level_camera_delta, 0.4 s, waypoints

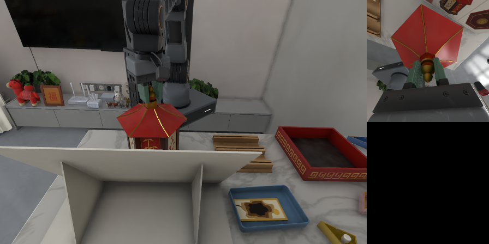R -80 231 473, 0 100 0, -81 0 -59, 27. Base. Camera 462, 2 56 83, 100 -4 0

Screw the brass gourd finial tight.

R500500500500559500515 B500500500
